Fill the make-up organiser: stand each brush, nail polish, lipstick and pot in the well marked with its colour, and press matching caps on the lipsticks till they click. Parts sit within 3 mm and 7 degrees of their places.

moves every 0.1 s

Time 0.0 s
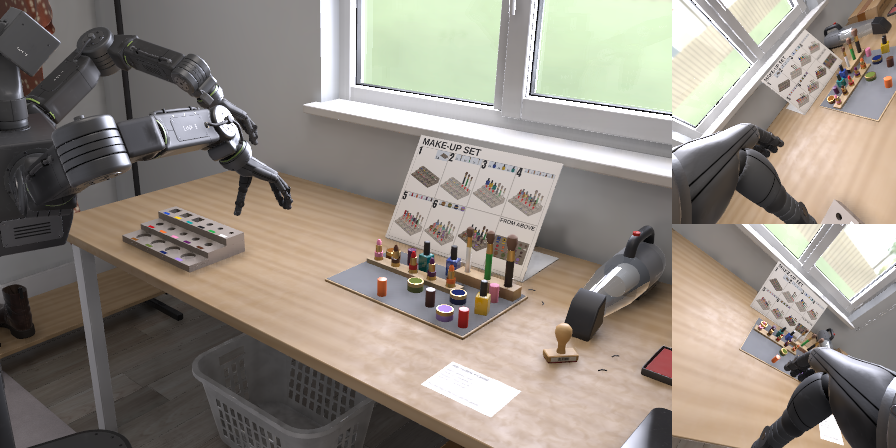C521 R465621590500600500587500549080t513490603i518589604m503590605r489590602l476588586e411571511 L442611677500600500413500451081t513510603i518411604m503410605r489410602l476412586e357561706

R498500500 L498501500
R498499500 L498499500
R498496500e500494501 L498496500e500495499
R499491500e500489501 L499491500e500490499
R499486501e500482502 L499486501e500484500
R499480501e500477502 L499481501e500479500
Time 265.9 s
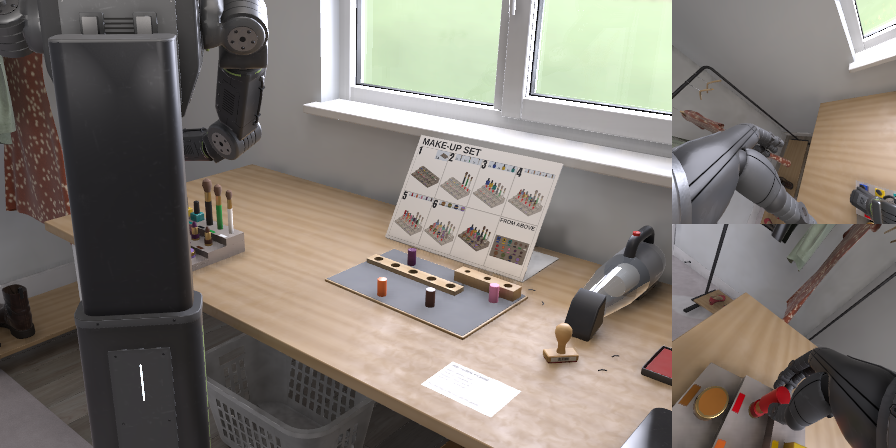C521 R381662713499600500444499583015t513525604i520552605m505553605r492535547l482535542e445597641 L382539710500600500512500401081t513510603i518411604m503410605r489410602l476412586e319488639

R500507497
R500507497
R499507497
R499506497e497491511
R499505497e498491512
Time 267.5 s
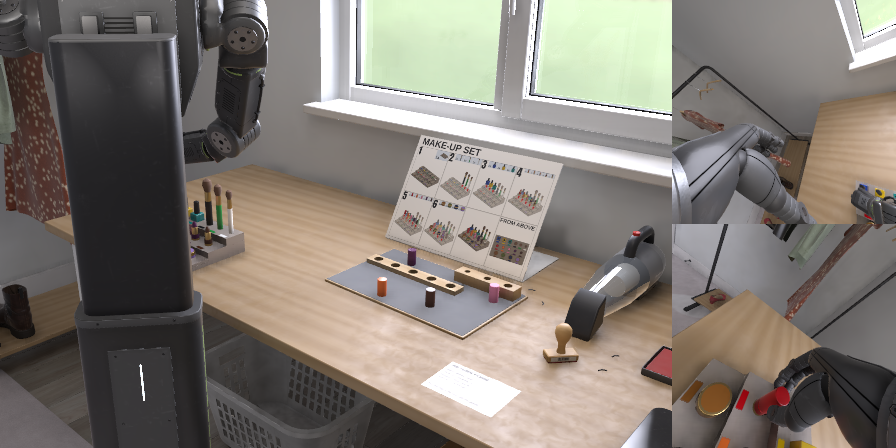C521 R382664713500600500444500583021t512522604i521555605m506556605r492536547l482535542e444596642 L382539710500600500512500401081t513510603i518411604m503410605r489410602l476412586e319488639

R500483498r500500503l500499503
R500487498r500499503l501497503
Rm500501500r500498505l500499503
Rr500499504
Ri499500500l500500502
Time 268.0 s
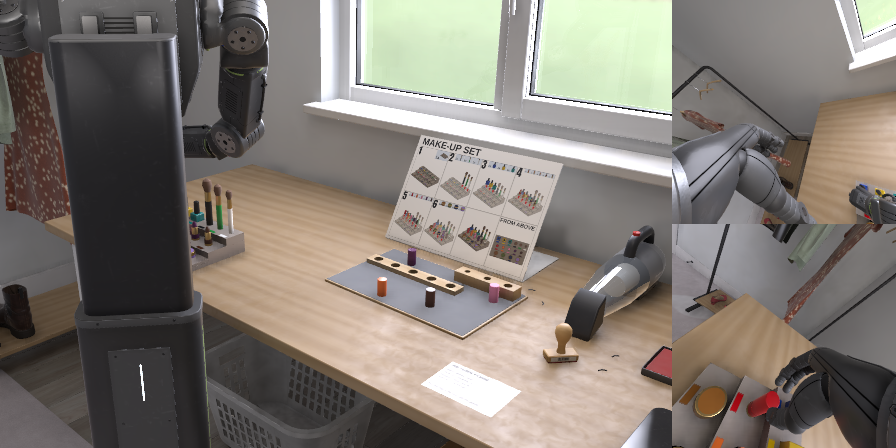C521 R382660714500600499443501582025t512520604i521558605m506559605r492534552l482533546e446596643 L382539710500600500512500401081t513510603i518411604m503410605r489410602l476412586e319488639

Rr500500502
Rr500500502
Rl500500501
Rr500500501l500500501
R500500497l500500501
Rl501500501
Rl501500501
hold
Rl500500501
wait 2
Rt500505500i500496500m500495500
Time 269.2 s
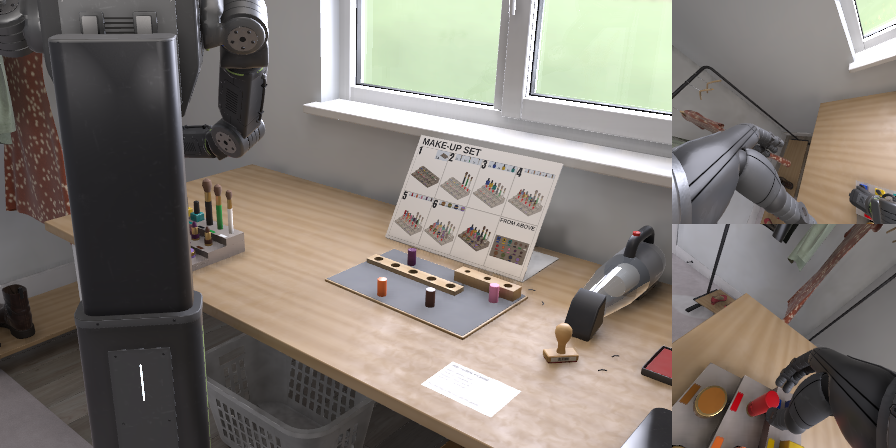C521 R382659713500600499443501582025t512520604i520558605m506559605r492534555l482533550e447596642 L382539710500600500512500401081t513510603i518411604m503410605r489410602l476412586e319488639

R499500498501501500500
R498501498t500505500i500496500m500495500
Rt500504500i500496500m500495500
Rt500504500i500496500m500495500
Rt500504500i500495500m500495500
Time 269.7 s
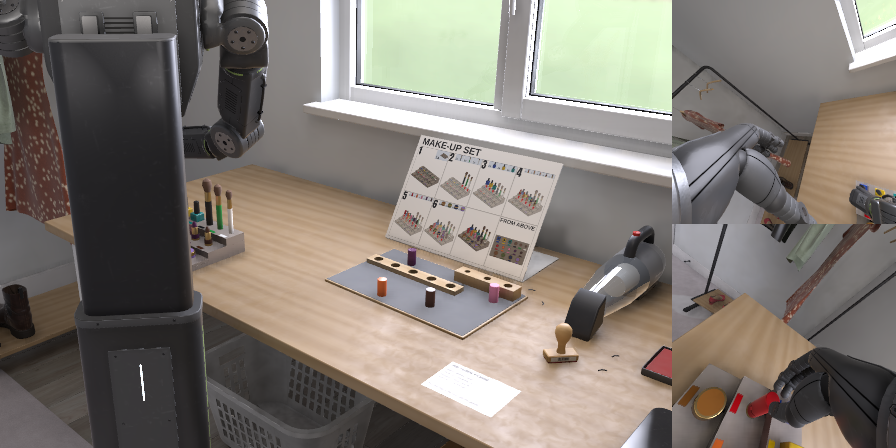C521 R382660714500600500444500583010t512528605i520551605m506550605r492534555l482533550e446596642 L382539710500600500512500401081t513510603i518411604m503410605r489410602l476412586e319488639

R500501497t500505500i500495500m500495500
R500503497t500505500i500495500m500495500
R500505497t500505500i500495500m500495500
R499506497t500505500i500495500m500495500
R499507497t500502500i500498500m500499500
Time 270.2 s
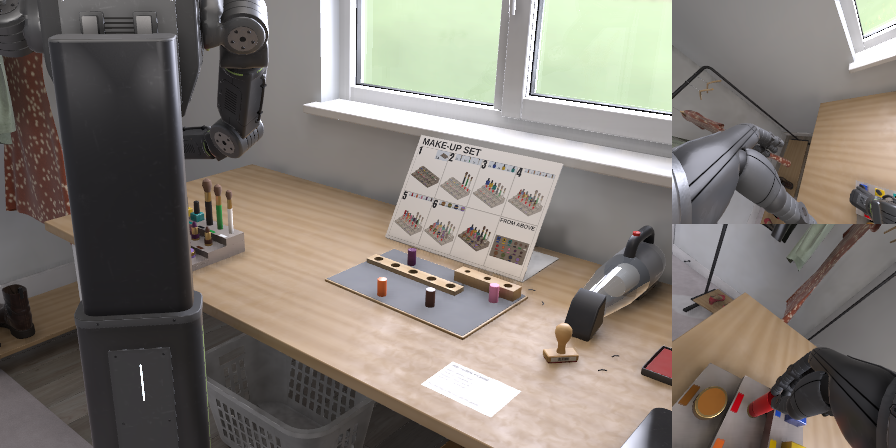C521 R382660713500600500444500583000t512534605i520544606m506543606r492534555l482533550e446596642 L382539710500600500512500401081t513510603i518411604m503410605r489410602l476412586e319488639

R500509497t501506498i499497499m499497499r500500499l500500499
Rt501512496i499495498m499494497r500500497l500500498
R500506498i499495498l501500498
R500503499l501501498
R500500499r500500498l501501498
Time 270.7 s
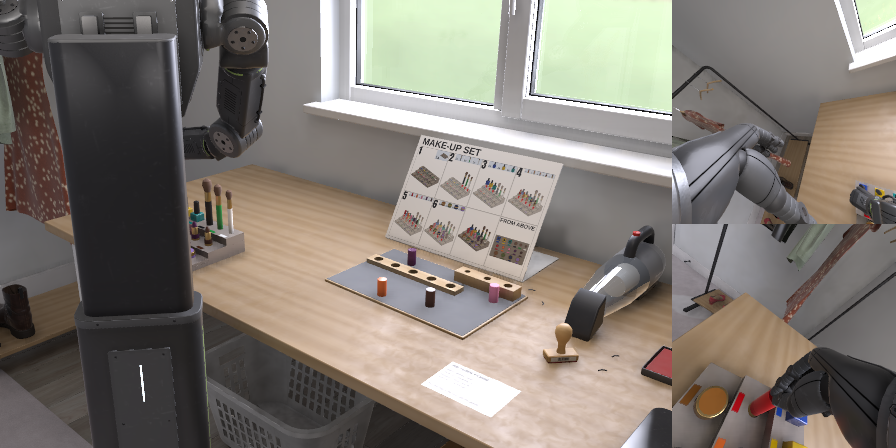C521 R382661713500600500444500583000t513537604i520543605m505541605r492534553l482533548e445595642 L382539710500600500512500401081t513510603i518411604m503410605r489410602l476412586e319488640

R500498498r500500498l500500498
R500496497r500500498l500500498
R500493497r500500498l500500498
R500492497r500500498
R500491497r500500498l500500498
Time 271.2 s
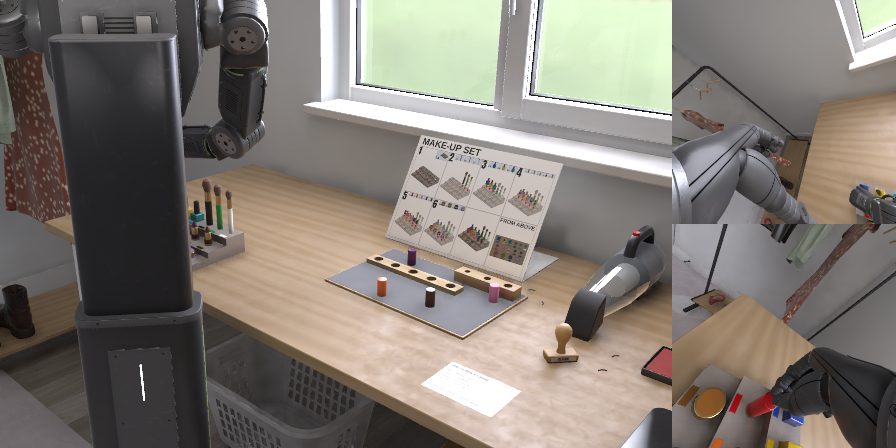C521 R382659714500600500444500583000t513537604i520543605m505541605r492534550l482534545e447596642 L382539710500600500512500401081t513510603i518411604m503410605r489410602l476412586e319488639

R500492497t500503499i500498500m500498500r500501498l500501499
R499492498499499500500r500501500
R499493498m500498499l500500501
R499494498r500500502l500500502
Rr500500502l500499502
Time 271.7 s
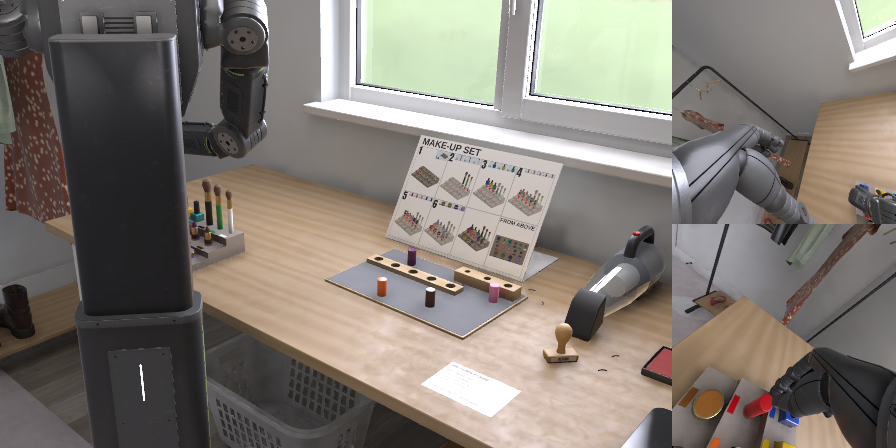C521 R382656713500600499444500583000t513536604i520543606m505542605r492535549l482534545e448596642 L382539710500600500512500401081t513510603i518411604m503410605r489410602l476412586e319488639

Ri499498499r500500502
Rl501500501
hold
Rt500505499
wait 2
Rt500504498
Rm500498499r500500501l500499501
hold
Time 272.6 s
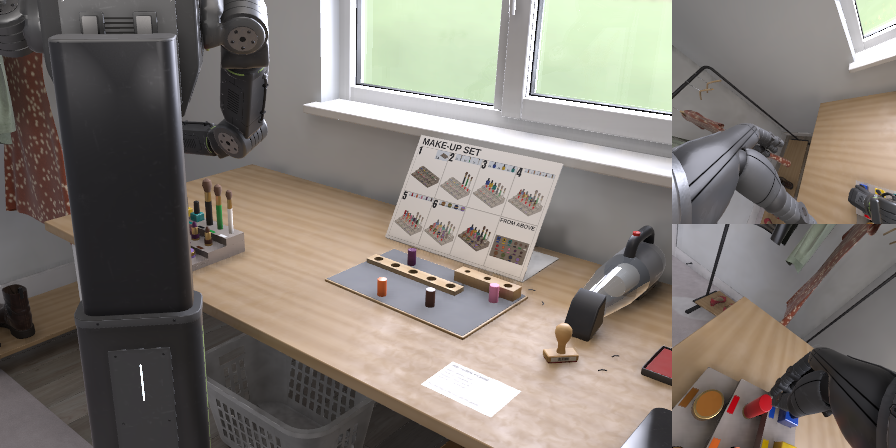C521 R382655713500600499444501583000t513536604i520543605m505542605r492535551l483534547e448596642 L382539710500600500512500401081t513510603i518411604m503410605r489410602l476412586e319488639

Rt500505499i499497499l500500501
R500494498t500503499i500499500m500500499
R500484498t500494500i501507501m500508500r500500501l500500501
R505471496t500484500i501516500m501517500r500499503
R513461492t500481500i500516500m500517500l500499502
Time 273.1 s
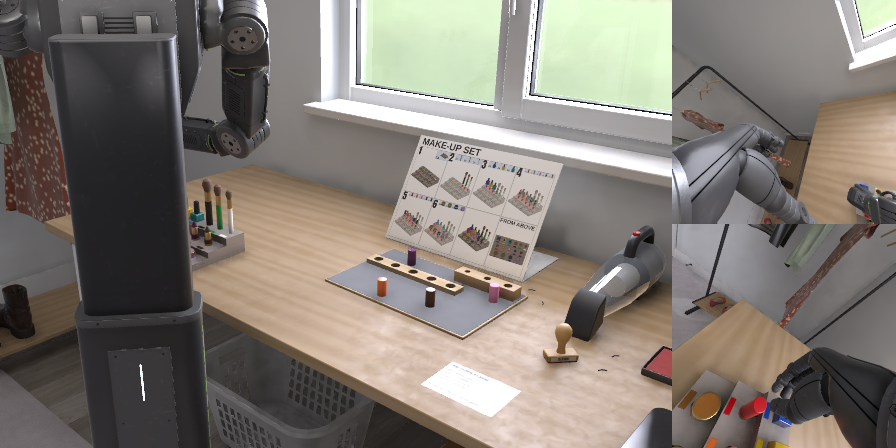C521 R382652713500600499444500583006t513530605i521549606m506550605r492534553l482533548e450596642 L381539710500600500512500401081t513510603i518411604m503410605r489410602l476412586e319488639

R527457485500501500500i499514499m500513500
R541460478500502500500
R553466472500504500500l500500501
R561475467500505499500i500501500
R565482464499506499500
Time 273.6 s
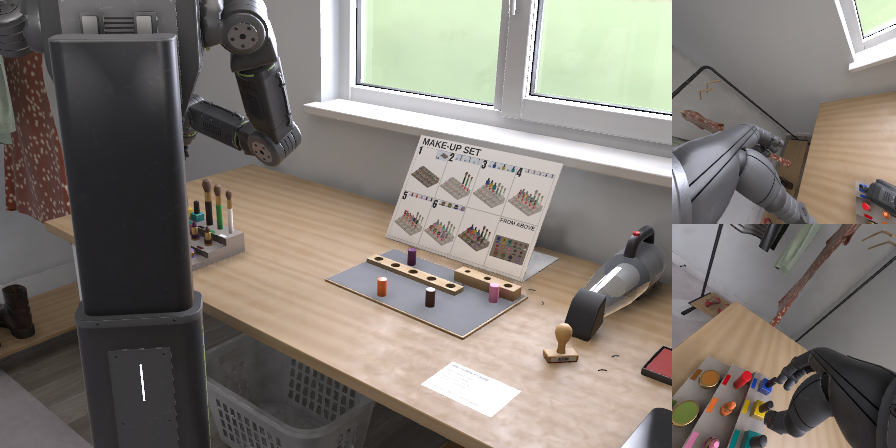C521 R400636705499600500447499585033t513516604i520562605m506563605r492534555l482532550e467599637 L382539710500600500512500401081t513510603i518411604m503410605r489410602l476412586e319488639

R567488463499506499500
R567493463499507499500
R567497462499507499500e565486467
R567500462499507499500
R567502462500507499500
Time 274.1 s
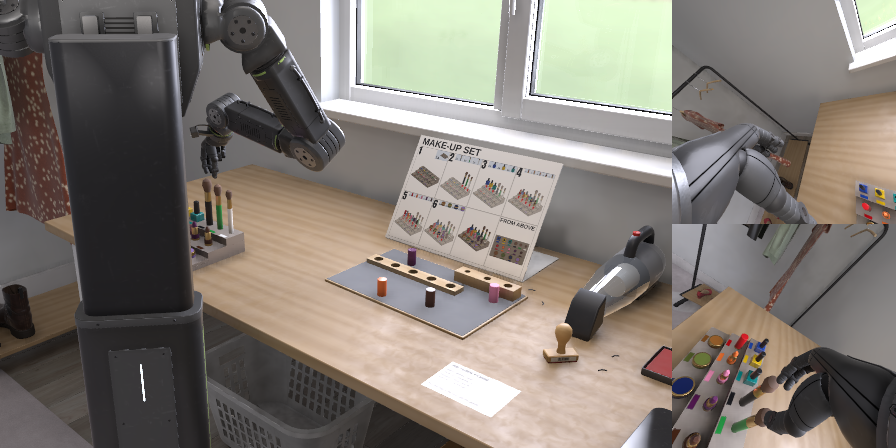C521 R424633693499600500455500589034t513516604i520562605m506563605r492534555l482532550e491597622 L382539710500600500512500401081t513510603i518411604m503410605r489410602l476412586e319488639

R567504461500508499500
R567505461500508499500
R567507460500508499500
R567509460499509499500
R566510460499509499500
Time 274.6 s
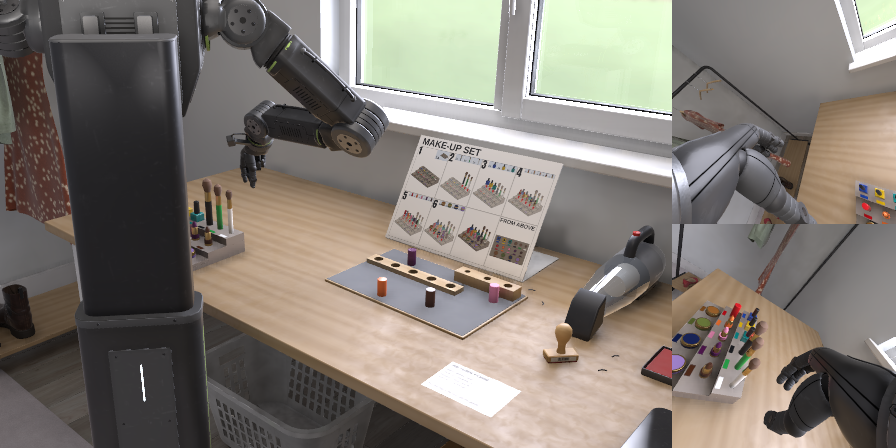C521 R453636677499600500466500594034t513516604i520562605m506563605r492534555l482532550e513584604 L382539710500600500512500401081t513510603i518411604m503410605r489410602l476412586e319488639

R566511460500509499500
R564511459500508499500
R564512458500508499500
R563513458500508499500
R563514458500509499500
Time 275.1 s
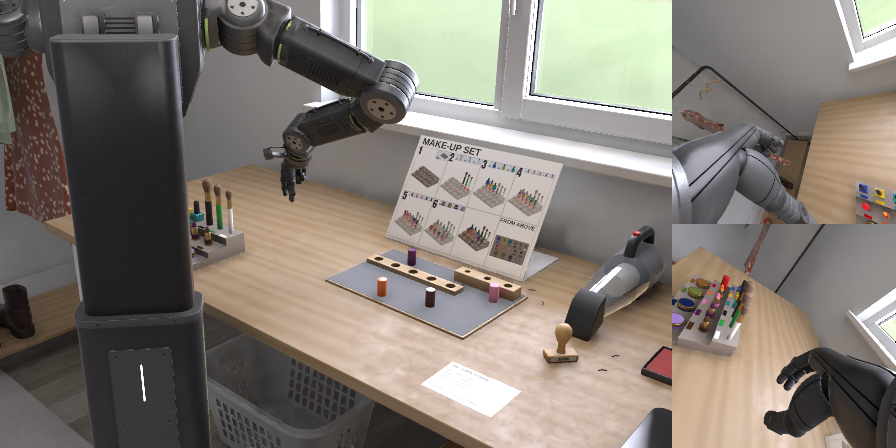C521 R475639664499600500476500597034t513516604i520562605m506563605r492534555l482532550e526563588 L382539710500600500512500401081t513510603i518411604m503410605r489410602l476412586e319488639

R564515458500509499500
R564516457500509499500e493482453
R564517456500509499500e478500441
R564517456500509499500e466514438
R564518455500509499500e462519446
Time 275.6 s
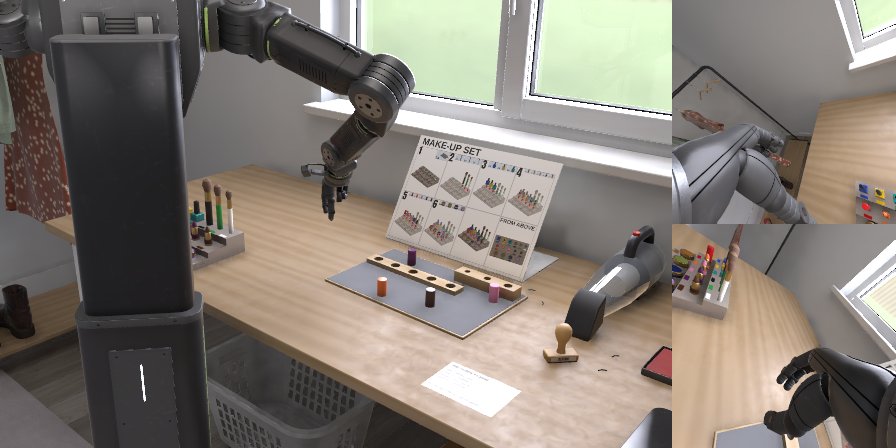C521 R502646647499600499488501599034t513516604i520562605m506563605r492534555l482532550e521558565 L382539710500600500512500401081t513510603i518411604m503410605r489410602l476412586e319488639

R563518455501509499500e467517461
R561519455501509499500e475514475
R561520456501509499500e483512486
R560521455500508499500e481519491
R560521455500507499500e474533495
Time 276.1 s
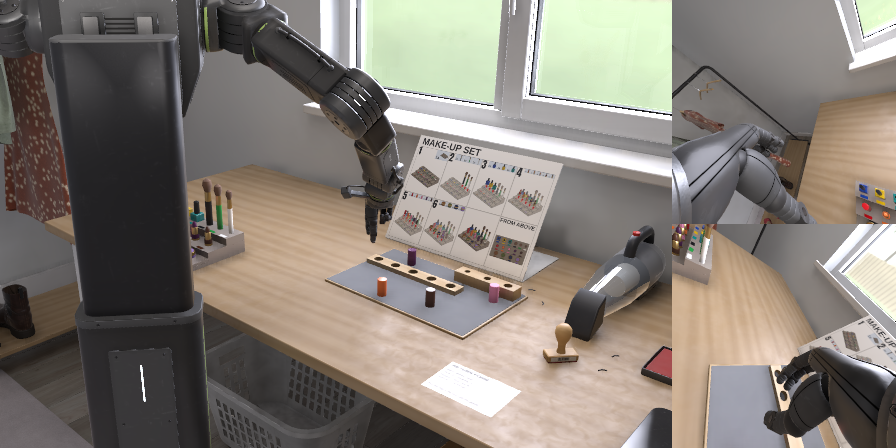C521 R524652632500600500499500600034t513516604i520562605m506563605r492534555l482532550e509562550 L382539710500600500512500401081t513510603i518411604m503410605r489410602l476412586e319488639

R557522454500507499500e468545500
R554524453501506500500e474545510
R551526453501506500500e486539519
R548527454500505500500
R541528460500504500500
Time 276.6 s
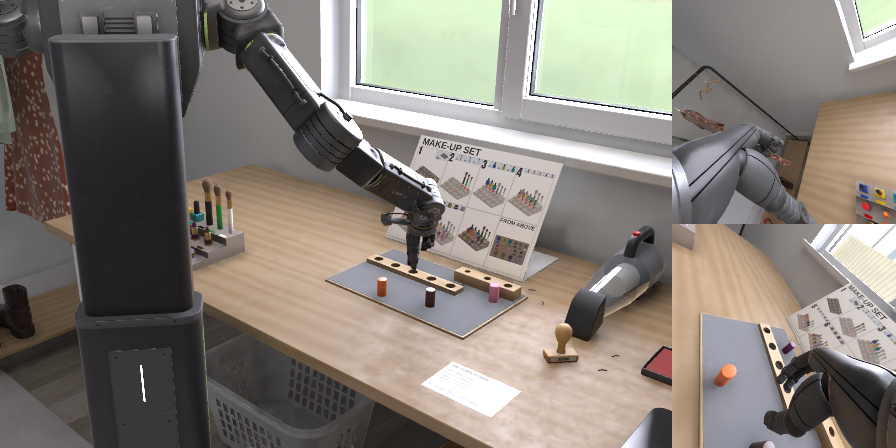C521 R548662613500600500508500600034t513516604i520562605m506563605r492534555l482532550e497576550 L381539710500600500512500401081t513510603i518411604m503410605r489410602l476412586e319488639

R532527467
R521522476
R510514486
hold
hold
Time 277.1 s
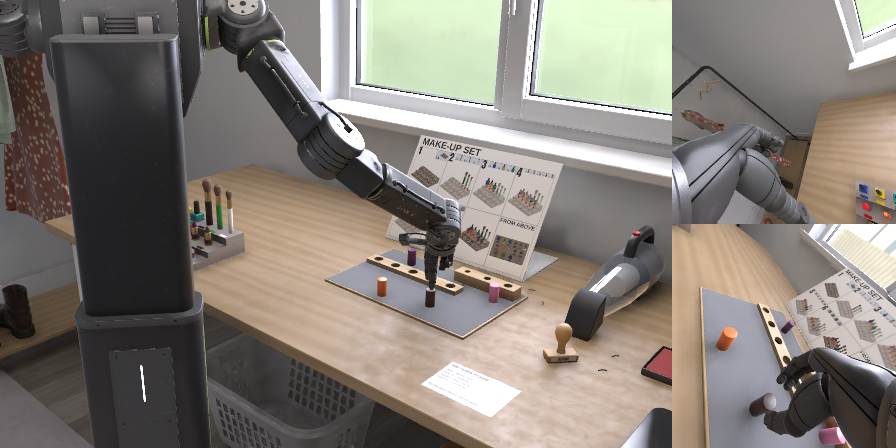C521 R556669605500600500510500600034t513516604i520562605m506563605r492534555l482532550e498582557 L382539710500600500512500401081t513510603i518411604m503410605r489410602l476412586e319488639

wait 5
R498500500
hold
hold
hold
R498508499
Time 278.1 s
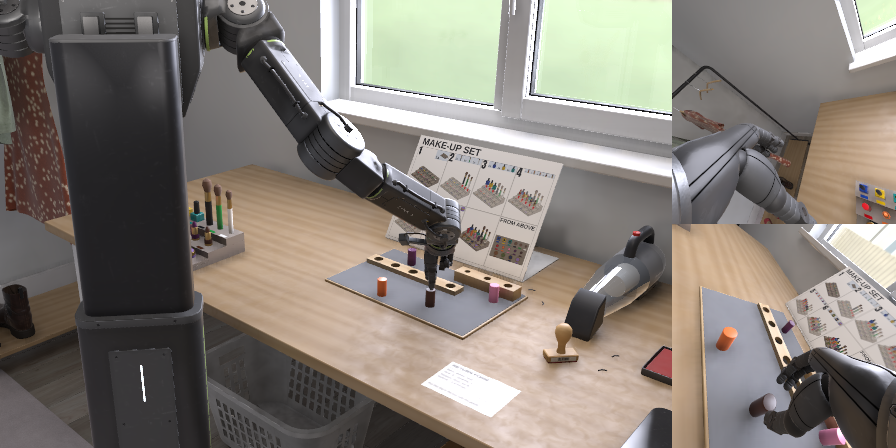C521 R556669605500600500510500600034t513516604i520562605m506563605r492534555l482532550e498582558 L382539710500600500512500401081t513510603i518411604m503410605r489410602l476412586e319488639

R498515499
R498520499
R498519499
R498514499
hold
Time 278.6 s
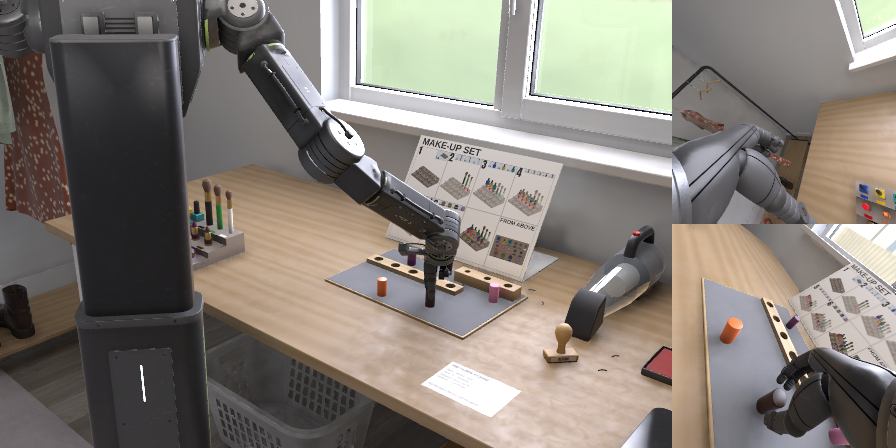C521 R556675605500600500510500600034t513516604i520562605m506563605r492534555l482532550e499586563 L382539710500600500512500401081t513510603i518411604m503410605r489410602l476412586e319488639

hold
hold
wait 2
Rt500503500i500498500m500497500
R498501498t500505500i500495500m500495500
Rt500505500m500495500
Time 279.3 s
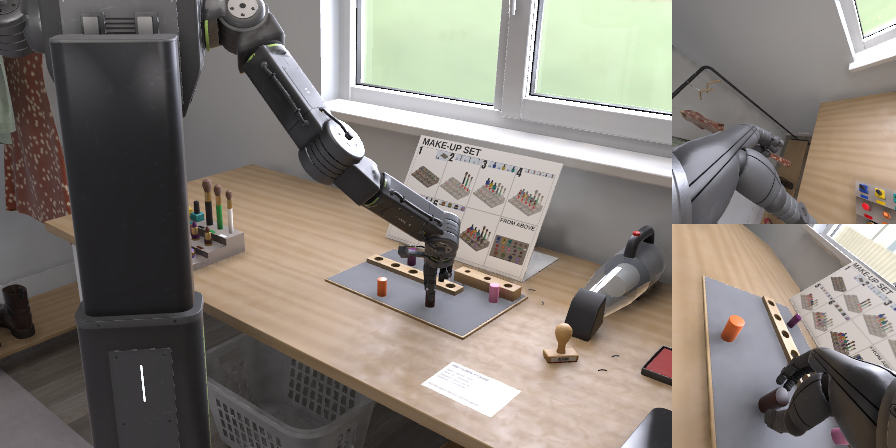C521 R556676605500600500510500600031t513517604i520561605m506561605r492534555l482532550e499586563 L382539710500600500512500401081t513510603i518411604m503410605r489410602l476412586e319488639

Rt500504500i500495500m500495500
Rt500504500i500495500m500495500
Rt500504500i500495500m500495500
Rt500504500i500495500m500495500
Rt500499500i500495500m500495500
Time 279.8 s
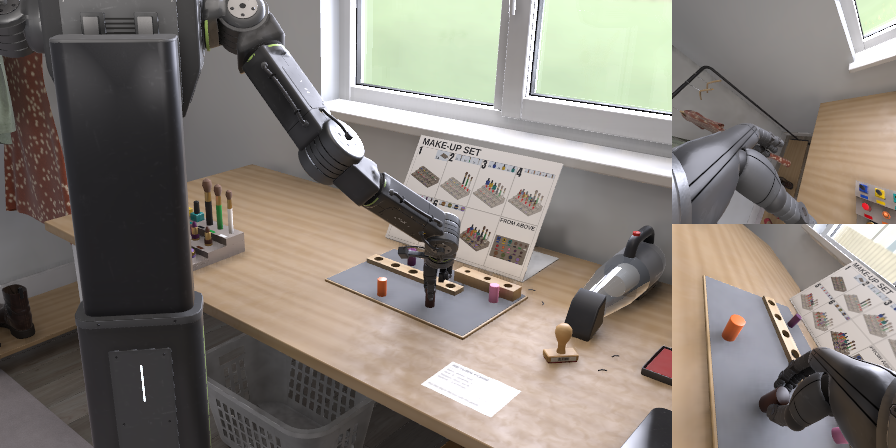C521 R556676605500600500510500600017t513523605i520554605m506554605r492534555l482532550e499587564 L382539710500600500512500401081t513510603i518411604m503410605r489410602l476412586e319488639

Rt500502500i500499500m500499500
Rt500507498i500498499m499498498r500500499l500500499
Rt501513497i499497499m499497498r500500497l501500498
Rm500496498
Ri499495498m500494498l501500498
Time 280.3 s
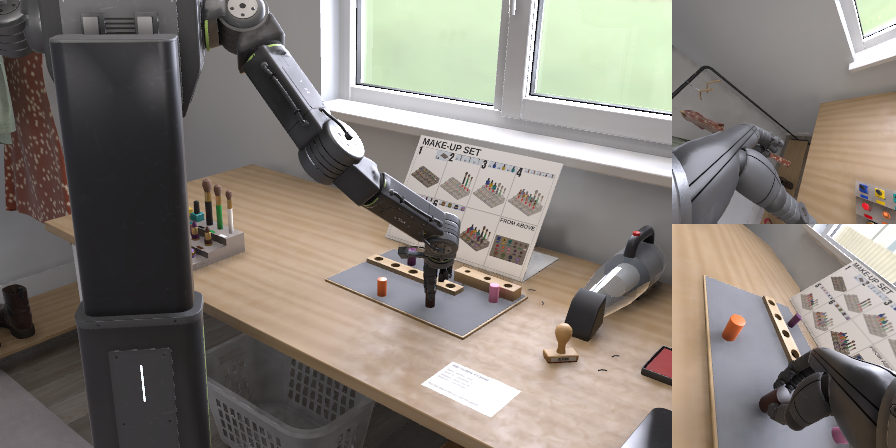C521 R556676605500600500510500600015t513525604i520552606m505552605r492534553l482532549e499587564 L382539710500600500512500401081t513510603i518411604m503410605r489410602l476412586e319488639

Ri499494498r500500498l501500498
R497499500r500500498
R494490501r500500498l500500498
R488481504
R475473511500497500500r499500498l500500498
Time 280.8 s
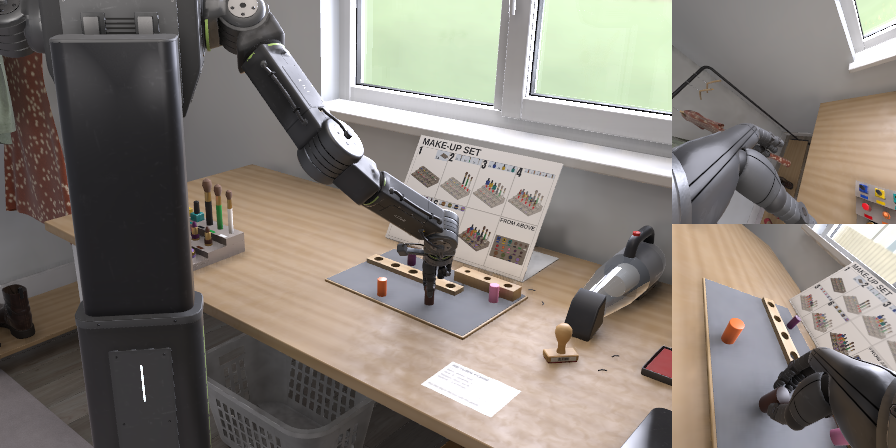C521 R555674606500600500510500600014t513525604i520552605m505552605r492534550l483533546e498585561 L382539710500600500512500401081t513510603i518411604m503410605r489410602l476412586e319488639

R462470517500494500500
R448471524501491500500e498477474
R440473528501488501500m500495498r500501499l500501499e500478479
R434475531501486501500e495488485
R433477533501485501500e488501492
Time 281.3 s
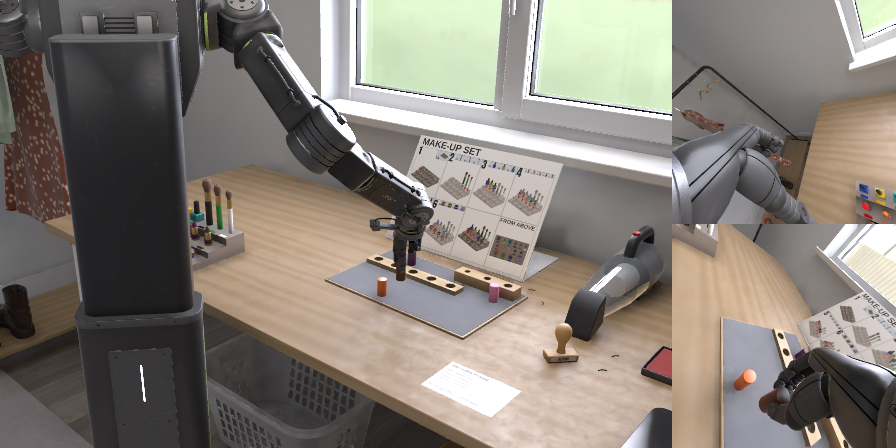C521 R540664613501600499500501600014t513525604i520552605m505552605r492534549l482533544e494576548 L381539710500600500512500401081t513510603i518411604m503410605r489410602l476412586e319488639

R432479533501484501500e487508497
R433480533501483501500r500501499l500501499e485515503
R433481533501482501500e490515507
R433482533500481501500e496515511
R433483534500480501500
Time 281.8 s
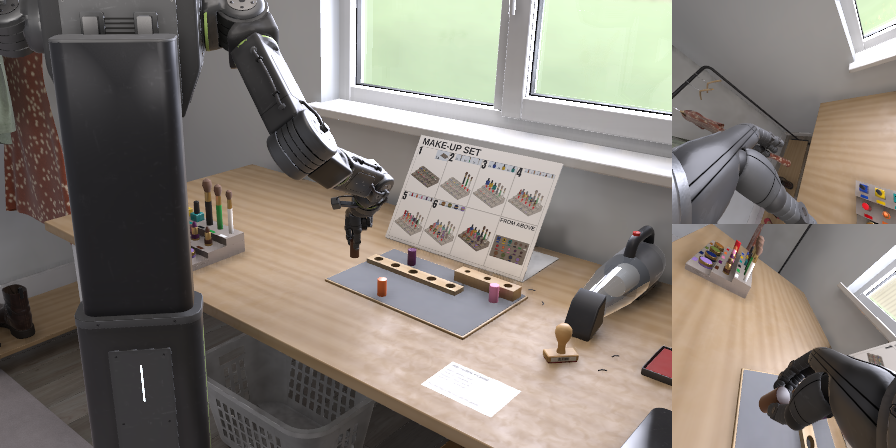C521 R512655628500600500476500597014t513525604i520552605m505552605r492535547l482534543e486579545 L381539710500600500512500401081t513510603i518411604m503410605r489410602l476412586e319488639

R433484534500480500500
R433485534500480500500
R432486534501480500500
R432487534500480501500
R431488535501480501500
